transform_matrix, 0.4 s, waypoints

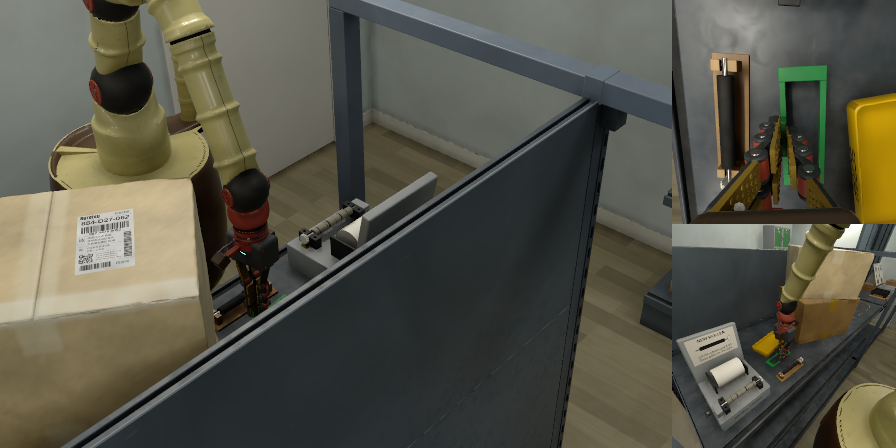R 508 -41 48, -1 0 -100, 99 15 -1, 5. Camera 1644 -802 1236, -61 52 -59, 67 74 -5
matrix: -0.147 0.989 -0.013 0.508 0.989 0.147 0.001 -0.041 0.003 -0.013 -1.000 0.048; gripper: 0.005

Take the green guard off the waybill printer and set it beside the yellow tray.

matrix: -0.147 0.989 -0.014 0.508 0.989 0.147 0.001 -0.040 0.003 -0.014 -1.000 0.039; gripper: 0.021
